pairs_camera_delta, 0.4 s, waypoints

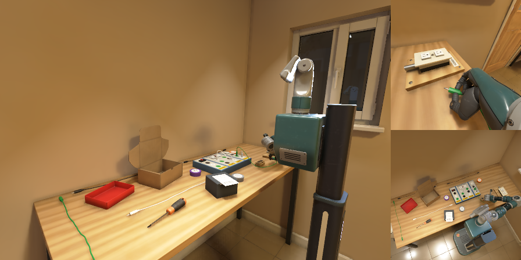R 576 222 1397, -4 74 67, 100 1 4, 0, tips 18 35 106, 18 57 108, 7 43 66, -10 40 59, -21 40 54. Base. Camera 453, 2 -99 -16

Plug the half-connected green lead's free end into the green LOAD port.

position x=+0 y=-3 z=+0 rotation rx=+0.1 ry=+0.1 rz=-0.1 thumb thumb_x=+1 thumb_y=+7 thumb_z=-3 index index_x=+1 index_y=-7 index_z=-3 middle middle_x=+0 middle_y=+1 middle_z=-3 ring ring_x=+0 ring_y=+1 ring_z=-2 little little_x=+0 little_y=+1 little_z=-2 | base forward=+0 left=+0 turn_left=+0.0
